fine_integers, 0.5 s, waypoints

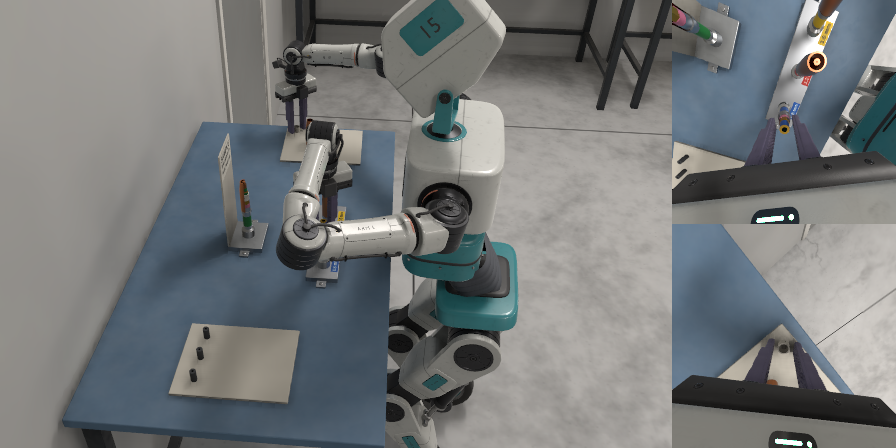R 542 -531 864, 0 0 -100, -67 -74 0, 35. L 328 105 975, 0 0 -100, -83 -56 0, 31. Base. Camera 78 1370 2008, 13 -77 -62, -98 -18 1
54163,-53131,86437,-29296,11244,-11,3548,32841,10541,97513,27723,-14698,-24,3056,0,0,0

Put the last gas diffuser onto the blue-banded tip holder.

54188,-53039,87509,-29299,11243,-10,981,32839,10533,98512,27974,-14216,-25,3056,20,0,-5
